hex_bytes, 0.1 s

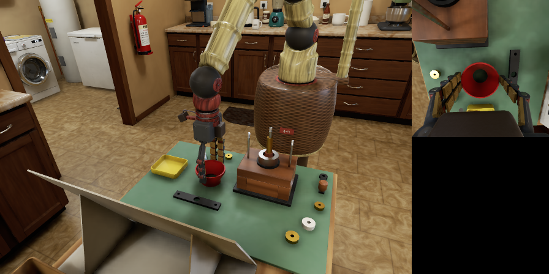R -12 501 654, 0 100 0, -42 0 -91, 97. Camera 1399, -3 51 86, 100 5 0

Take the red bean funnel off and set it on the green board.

800800800800800800301
